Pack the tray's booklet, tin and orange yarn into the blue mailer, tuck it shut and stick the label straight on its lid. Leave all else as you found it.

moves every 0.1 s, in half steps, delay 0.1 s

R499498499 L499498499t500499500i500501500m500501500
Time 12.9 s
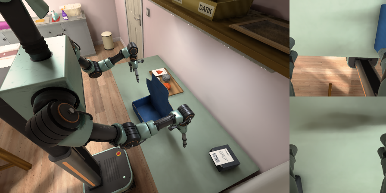C547 R552708359500600500464500593126t500425646i512574647m488574647e479647326 L478680479500600500536500407126t500575645i512426647m488426647e407649456

L493500504500508500500t500491500i500509500m500509500
L483506514500520500500t500493502i500504501m500504501
L466514531500538500500t500484504i500512503m500512503
L450522549500560500500t500498499i500504499m500504499
L433530565500578500500i500502499m500502499
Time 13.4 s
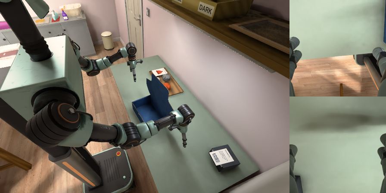C547 R552708359500600500464500593126t500425646i512574647m488574647e479647326 L473683484500600500516500401111t500563648i512435648m488435648e402647459

L420534578501590499500t500504497i500500498m500500498
L415532579501590499500t500497500i500503500m500503500
L420528572500584500500t500483503i500514502m500514502
L437522556500566500500t500499500i500499500m500499500
L454514539500548500500t500504499i500496499m500496499
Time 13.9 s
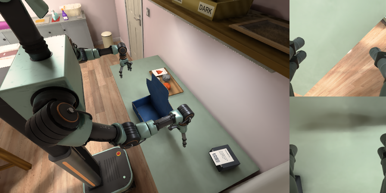C547 R552708359500600500464500593126t500425646i512574647m488574647e479647326 L453692504500600500442500419097t500557647i512443648m488443648e380632474

L474506519500526500500
hold
hold
hold
hold
hold
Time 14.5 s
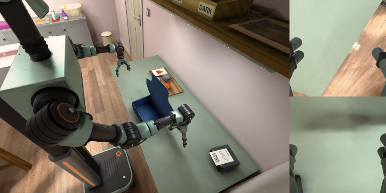C547 R552708359500600500464500593126t500425646i512574647m488574647e479647326 L449694508500600500430500429111t500565646i512437647m488437647e376626477

L496496496
L497494494
hold
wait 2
B499501498
B497505491
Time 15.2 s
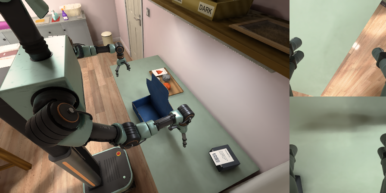C547 R552708359500600500464500593126t500425646i512574647m488574647e479647326 L448693508500600500430500429111t500565646i512437647m488437647e375625477

B494512482
B492519472
B489525463
L494500503 B486530454
B484535446
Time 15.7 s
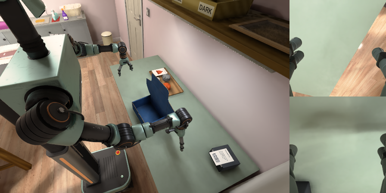C547 R547708352500600500472500596126t500425646i512574647m488574647e471647326 L455693509500600500424500435111t500565646i512437647m488437647e380625484

B483539439
B482543434
B480546429
B479551422
B479552421
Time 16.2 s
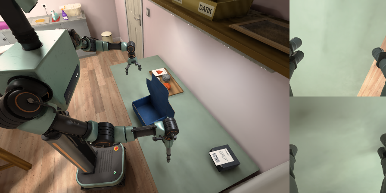C547 R527708337500600500495500600126t500425646i512574647m488574647e448647328 L475693510500600500411500454111t500565646i512437647m488437647e396625504

B478554418
B478553419
B478552420
B479551421
B479550423
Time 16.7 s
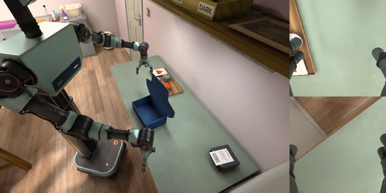C547 R498708324500600500525500597126t500425646i512574647m488574647e420647339 L499693505500600500401500483111t500565646i512437647m488437647e422625522

B480547428
B481544432
B483540438
B485535446
B486531452
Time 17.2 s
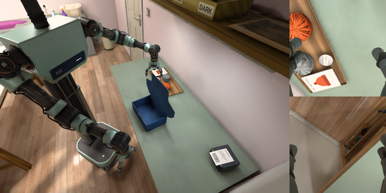C547 R470708320500600500549500587126t500425646i512574647m488574647e399647355 L519693495500600500400500509111t500565646i512437647m488437647e449625531

B489524462
B491518472
B494513480
B497507489
hold
